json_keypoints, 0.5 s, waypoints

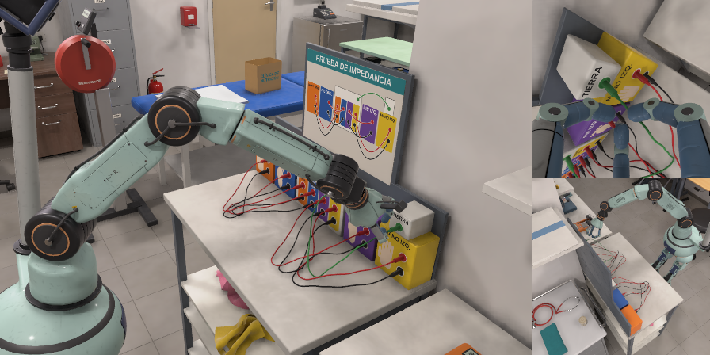R 656 -282 1046, 66 6 -75, -75 -3 -66, 17, tips 0 -16 132, 14 8 133, -14 8 133. Camera -59 -963 1677, 44 77 -47, 87 -49 1
{"arm": {"points": [576.4, -289.6, 1136.1, 669.3, -281.5, 1058.3, 641.8, -282.5, 1034.1], "thumb": [0.0, -16.4, 132.4], "index": [14.3, 8.4, 132.7], "middle": [-13.7, 8.2, 132.5]}}

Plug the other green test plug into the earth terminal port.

{"arm": {"points": [531.4, -288.6, 1170.9, 630.8, -284.0, 1098.4, 589.8, -283.9, 1062.6], "thumb": [0.0, -25.4, 132.4], "index": [22.3, 12.4, 132.7], "middle": [-21.7, 12.2, 132.5]}}
